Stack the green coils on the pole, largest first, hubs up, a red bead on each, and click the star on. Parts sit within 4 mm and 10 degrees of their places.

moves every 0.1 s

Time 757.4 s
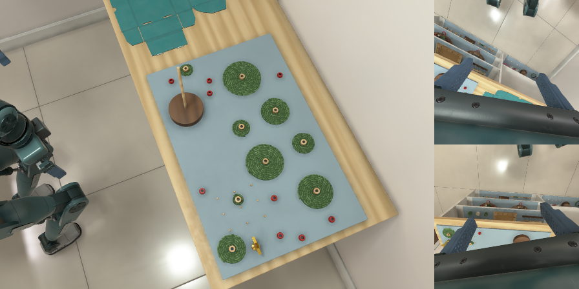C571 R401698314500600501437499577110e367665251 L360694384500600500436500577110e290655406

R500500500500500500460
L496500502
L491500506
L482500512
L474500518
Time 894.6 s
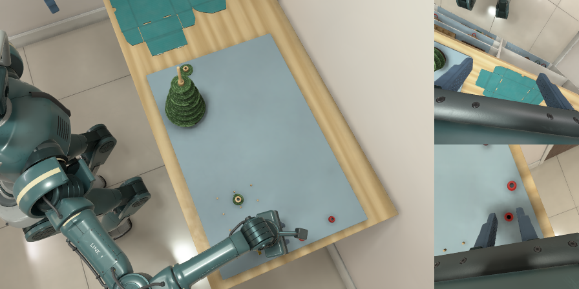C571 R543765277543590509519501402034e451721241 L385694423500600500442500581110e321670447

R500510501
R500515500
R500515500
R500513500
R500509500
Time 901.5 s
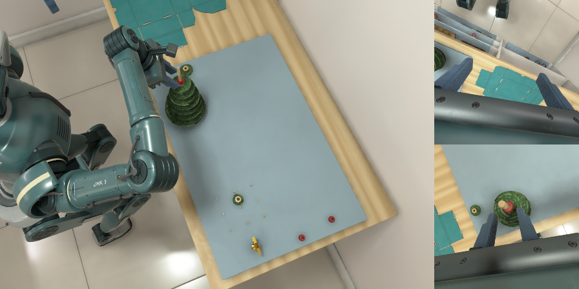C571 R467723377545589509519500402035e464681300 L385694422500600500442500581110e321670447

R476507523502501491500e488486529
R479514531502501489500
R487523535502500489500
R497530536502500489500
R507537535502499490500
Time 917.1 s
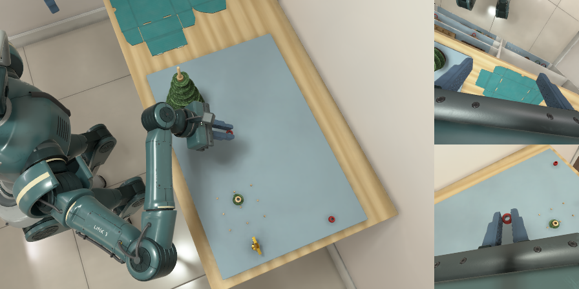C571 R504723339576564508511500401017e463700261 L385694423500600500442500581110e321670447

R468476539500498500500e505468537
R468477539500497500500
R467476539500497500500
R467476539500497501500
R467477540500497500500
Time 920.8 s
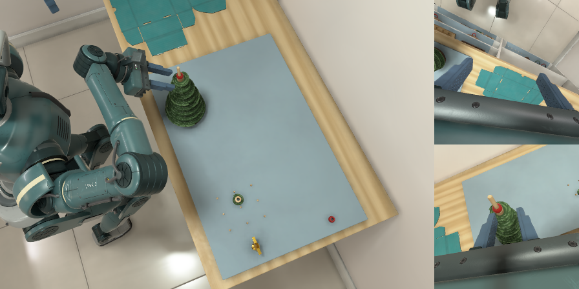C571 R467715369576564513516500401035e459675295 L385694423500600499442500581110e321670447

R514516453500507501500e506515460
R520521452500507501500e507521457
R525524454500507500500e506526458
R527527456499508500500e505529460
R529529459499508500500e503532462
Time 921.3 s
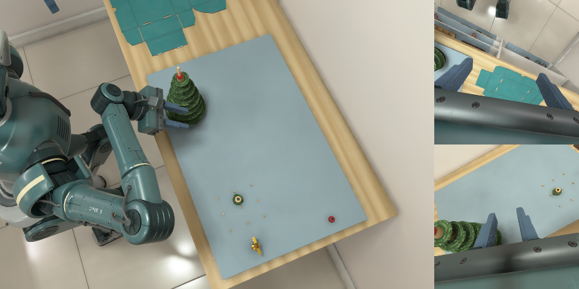C571 R478726345577564503503500400035e462686273 L385694422500600499442500581110e321670447

R530530461500508500500e500534463
R531531462500507500500e497535464
R531531464500507500500e495536466
R531532464500507500500e492537470
R531532464500507500500
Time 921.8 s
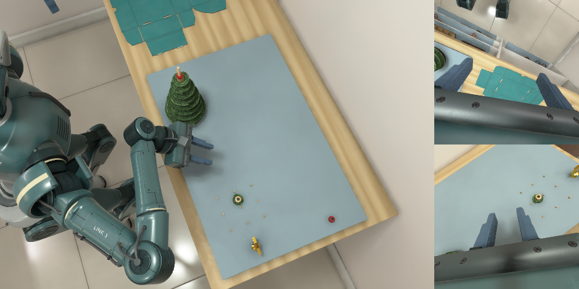C571 R494743325576565493490500400035e461705255 L385694423500600499442500581110e321670447

R531532464500507500500
R531531464500507499500
R530530465499507499500
R527528467500506500500
R521522474500504500500
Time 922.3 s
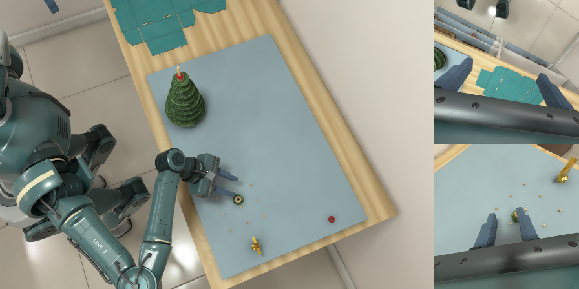C571 R510759307575564483478500402035e453719243 L385694423500600499442500581110e321670447

R513514483500503500500
R506506493
R502502498
hold
hold
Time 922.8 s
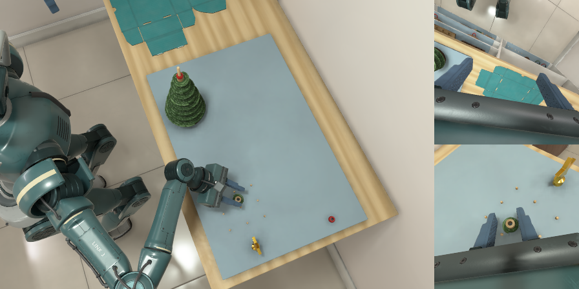C571 R514763302574564481475500403035e451721241 L385694423500600499442500581110e321670447

R500507500500500500494
R500514500
R500516500
R500514500
R499510500
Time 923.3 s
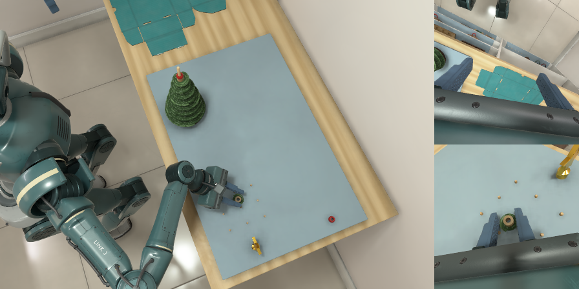C571 R514770302574564481475500403029e452722241 L385694423500600500442500581110e321670447

R500506500
hold
hold
R499500500500500500472
hold
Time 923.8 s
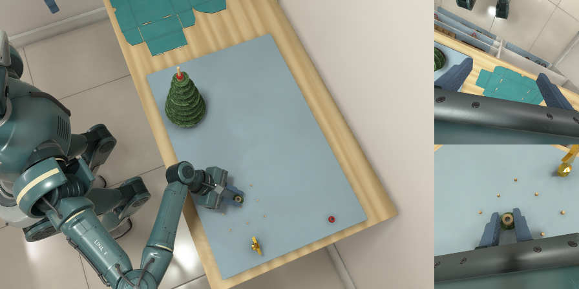C571 R514771302574564481475500403019e452722242 L385694423500600500442500581110e321670447

R500500500
hold
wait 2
R499494501
R498486504500499500500
R494475512500498500500
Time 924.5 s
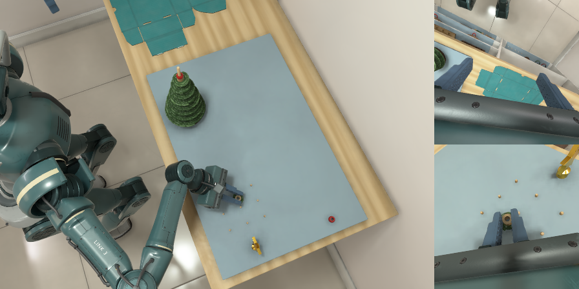C571 R513768303574564482476500403016e452722241 L385694423500600500442500581110e321670447

R489467520500496500500
R485461527500495500500
R483458530500494500500
R483457531500494500500
R483457531500495500500
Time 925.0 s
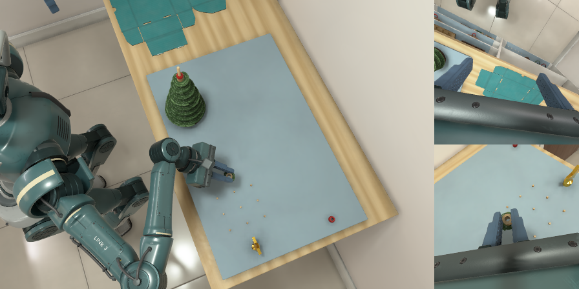C571 R507750314575564488484500401016e457714248 L385694423500600500442500581110e321670447

R483457531500495500500
R483457531500494500500
R484457530500494500500e507470524
R484457531500494500500
R483458533500494500500
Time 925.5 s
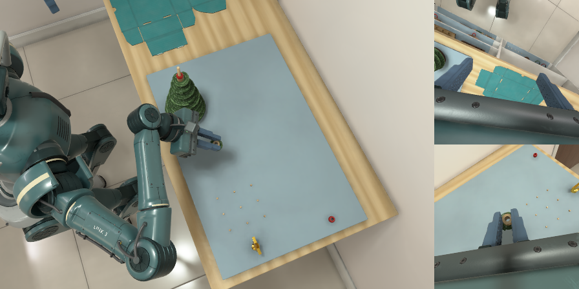C571 R497725332576564496495500400016e462700260 L385694423500600500442500581110e321670447

R481460534500494500500
R480463536500494500500
R479466539500494500500e498468533
R478471542500493500500e491463533
R477476545500493500500e489466535
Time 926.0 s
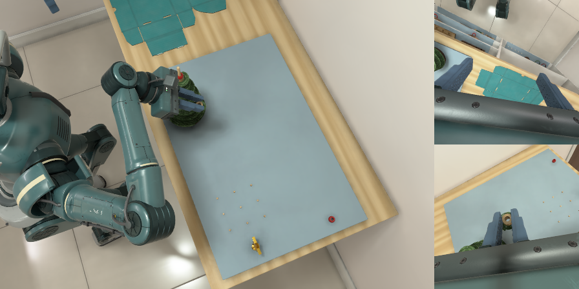C571 R486706352576565505506500400016e462683277 L385694423500600500442500581110e321670447

R476481546500493500500e491474538
R476486547501493500500e493481540
R479491542501493500500e494486535
R483497533500495500500
R490504520500497500500
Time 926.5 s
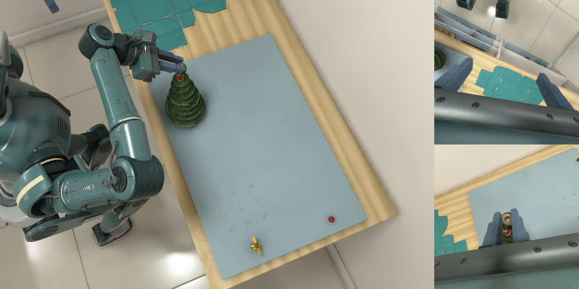C571 R475699372575565513517500401016e458673296 L385694423500600500442500581110e321670447

R496508509
R499509502
R500509500
R500508499
R501506499
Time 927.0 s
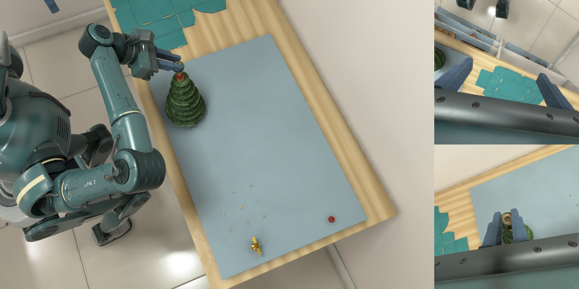C571 R473704376575564514518500402016e458674298 L385694423500600500442500581110e321670447

R500503500
hold
hold
R500500500
R500501500
R500508500
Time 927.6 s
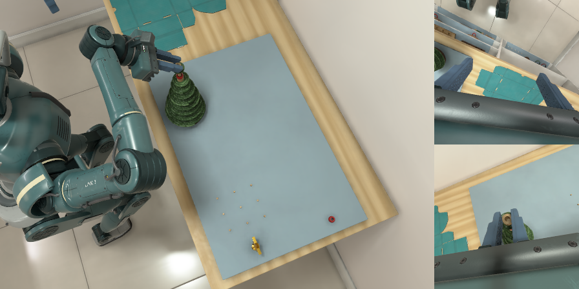C571 R473705376575564514518500402016e459674299 L385694423500600500442500581110e321670447

R500514500
R500516500
R500515499
R500511499
R501506500500500500518
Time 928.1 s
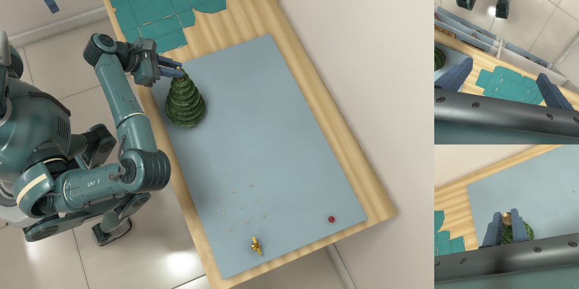C571 R473712376575564514518500402016e460676299 L385694423500600499442500581110e321670447

hold
R500501500
hold
hold
hold
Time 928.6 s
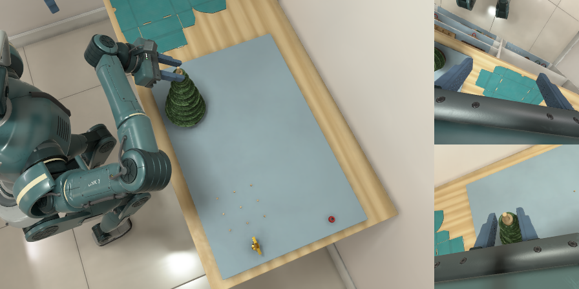C571 R473712376575564514518500402034e461676299 L385694423500600500442500581110e321670447

R493497499
R486494496
R483493491
R487494485
R498499476
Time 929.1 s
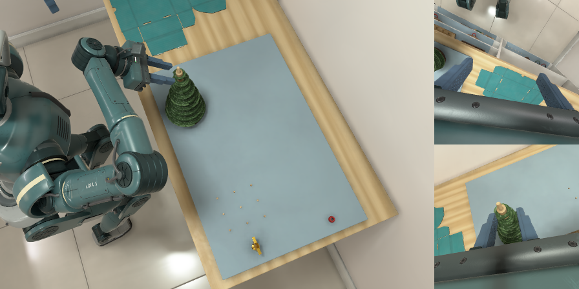C571 R467710371575564514519500402034e459675297 L385694423500600499442500581110e321670447

R509504467500501500500e503508466
R522510460e505516456
R530513458500502500500e506524451
R536516459e506531451
R538517461500502500500e503534453
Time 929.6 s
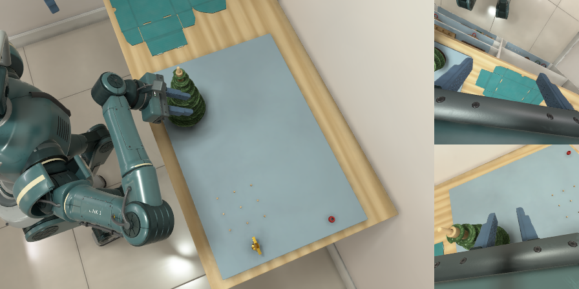C571 R481716351575564513517500401034e462685275 L385694423500600499442500581110e321670447

R539517462500502500500e499534456
R540518464500502500500e496535461
R541518466500502500500e494534465
R543519467500502500500e492533470
R544519469500503499500e491527475
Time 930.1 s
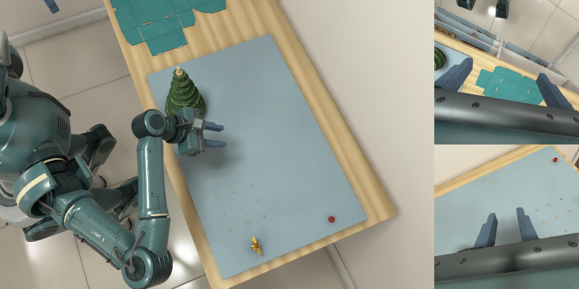C571 R503726333576565510513501401034e460703255 L385694423500600499442500581110e321670447

R545520471500503500500
R545520474500503500500
R546522475500503500500
R547522477500503499500
R547522477500503499500
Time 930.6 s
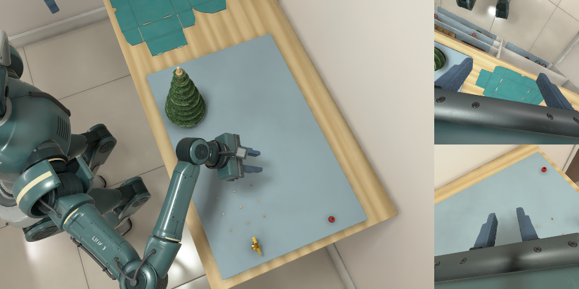C571 R527737319576565506507501400034e457713248 L385694423500600499442500581110e321670447

R547521477
R546521476500502500500
R546522476500502500500
R545522476e505499506
R545521475500501499500e507497509
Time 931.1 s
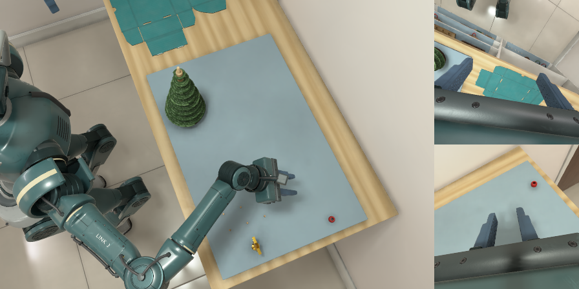C571 R551749306576565503504500400034e458715249 L385694423500600500442500581110e321670447

R545520474
R545521474500501500500
R544521475501501500500
R543519476501501500500
R540518477
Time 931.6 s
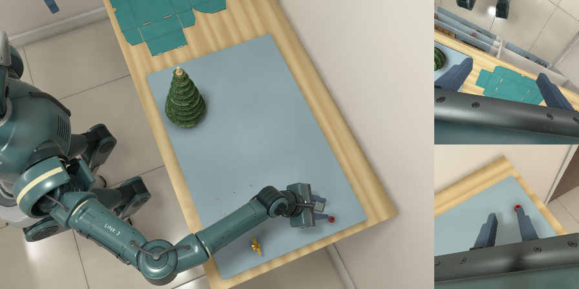C571 R574760291576565502502500400034e464715257 L385694422500600500442500581110e321670447

R531513483500501499500
R521508490
R510503497
R504501500
hold
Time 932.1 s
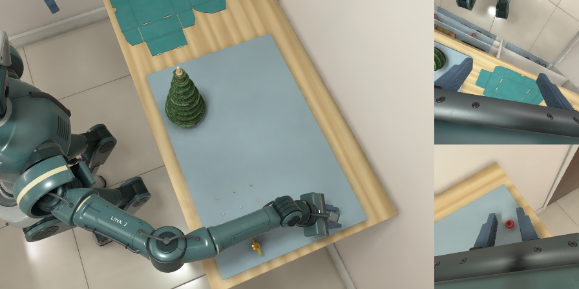C571 R582763287577564501502500400034e468718264 L385694423500600500442500581110e321670447

hold
hold
hold
R500505501500500500494
R500511501
R500515500
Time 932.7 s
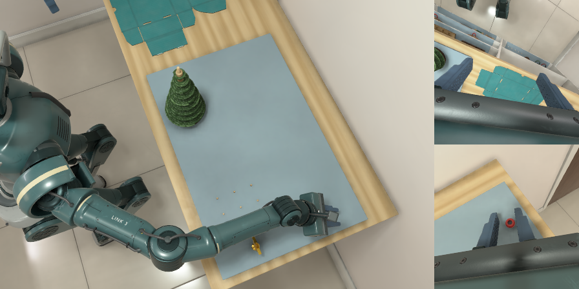C571 R582766288577564501502500400028e469718264 L385694423500600499442500581110e321670447

R500516499
R500513500
R500509500
R500505500
R499503500
